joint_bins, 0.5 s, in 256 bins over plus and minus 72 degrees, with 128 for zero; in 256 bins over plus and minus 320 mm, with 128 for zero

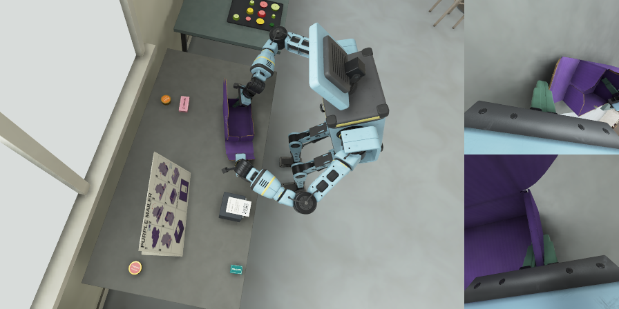R joints 104 41 -96 109 46 -70 75, 559 -171 24, 48 2 -88, 4 -100 0, 9. L joints 94 47 -73 88 97 -70 36, 558 203 49, 1 -49 -87, 4 -87 49, 0. Torso joints 389. Base. Camera 738 754 1464, -10 -38 -92, -100 3 9

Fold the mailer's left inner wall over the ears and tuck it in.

128 128 128 128 128 128 128 17 136 123 128 132 128 124 139 104 128 128 128 128
